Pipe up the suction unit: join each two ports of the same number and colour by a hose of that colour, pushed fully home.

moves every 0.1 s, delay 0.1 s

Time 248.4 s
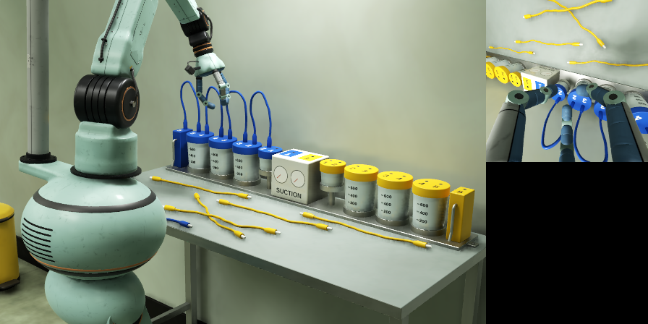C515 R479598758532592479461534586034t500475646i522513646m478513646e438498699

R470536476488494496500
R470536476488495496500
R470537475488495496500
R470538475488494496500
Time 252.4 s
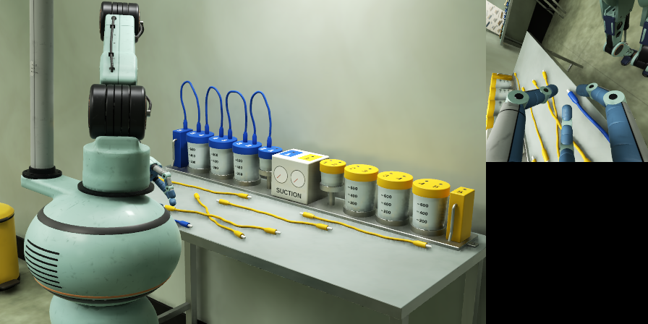C515 R449650691560559446456581539034t500475646i522513646m478513646e421532696

R519513502
R521515502
R518519501501499500500
R514521501
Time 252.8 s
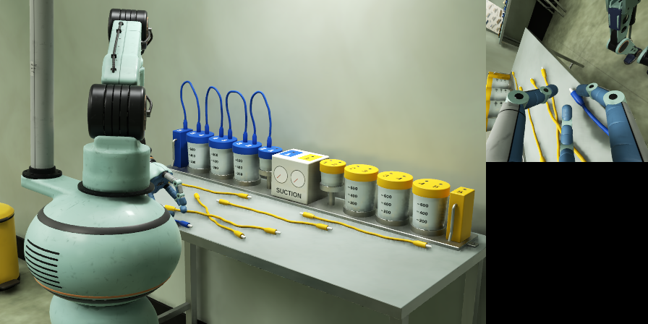C515 R458657691560559446456581539034t500475646i522513646m478513646e427537699

R508518500
R503515500
R500508501
R499503500
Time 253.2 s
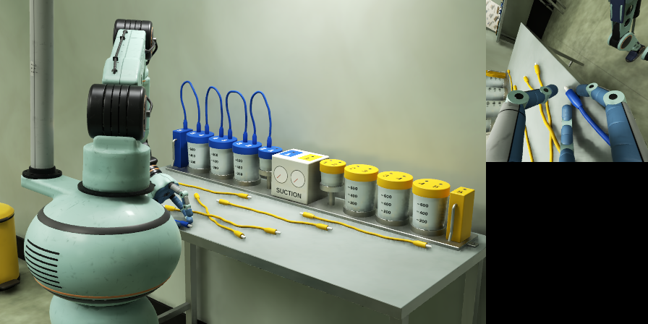C515 R460663692561559446456581539034t500475646i522512646m478512646e428543701

hold
Ri500501501
Rm500502501
hold
Rt500505501i496499501m505499501
R500501500t500511500i490495500m511495500
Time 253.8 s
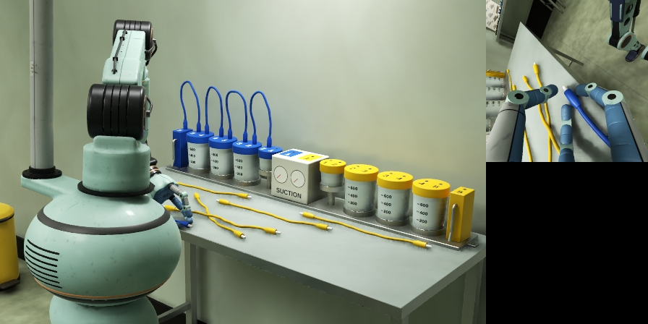C515 R459663692561559447456581539032t500476647i521511647m479511647e428543701

R499501500500501500500t500509500i492496500m508497500
Rt500505498i493496497m507496497
R500501500t500509496i487493493m513493493
Rt500514493i481489488m519489488
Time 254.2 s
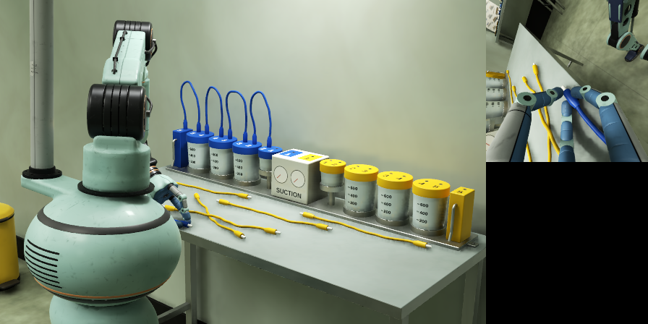C515 R459664692560559446456581540013t500486645i513506645m487506646e428543702

Rt500513493i481490488m519490488
Rt500508496m519493489
R500499501i481493489
R502494501t500506497
R505488502500499500500i481494489
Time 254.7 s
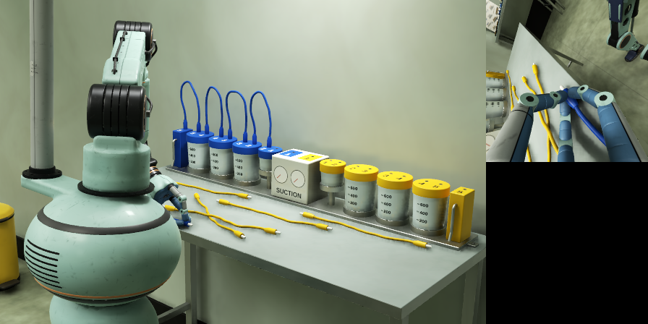C515 R459663692560559446456581540006t500492643i512503645m488503645e428542701

R513486505500497500500
R520487509500495500500m519494489
R525492512499494500500
R527497513500493500500
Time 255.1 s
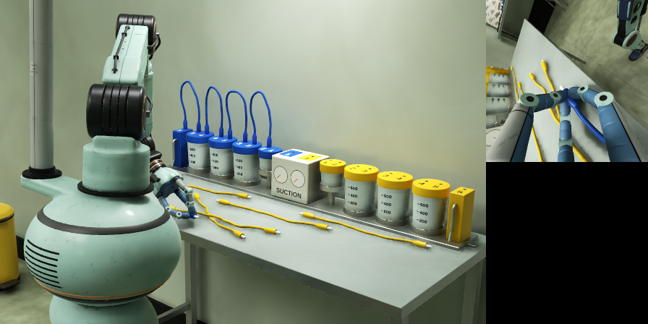C515 R466658695563559449454581537006t500492643i512503645m488503645e433538700

R529500513500493500500
R529500513500493500500
R529500513500493499500
R529500513500492499500
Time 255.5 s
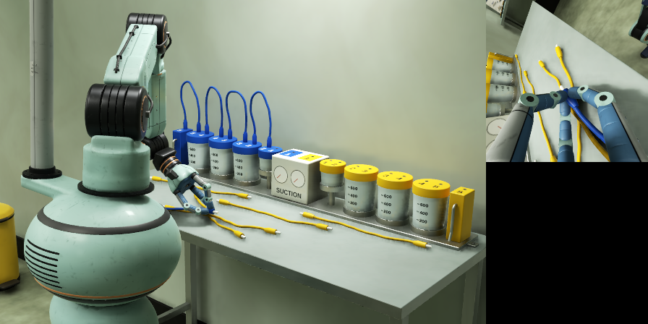C515 R479657700567559456450581532006t500492643i512503645m488504645e440538700

R529500513500492500500m520494489
R528501513500493500500i480495489
R527506512501493500500
R523511510501494500500
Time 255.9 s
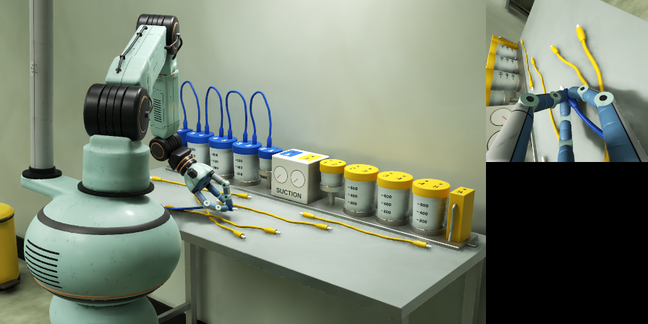C515 R492658706572559463448581526006t500492643i512504645m488504645e447540699

R517513507500496500500
R510513505500497500500
R504508502t500505497
Rm520495489
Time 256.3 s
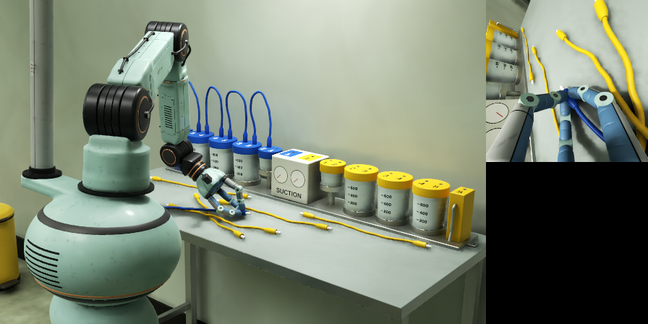C515 R499663709574559467446581523006t500492643i512504645m488504645e450545700

R500500500
Rm520495488
Rt500504498i485495492m515495492
Rt500501500i494499498m505498498
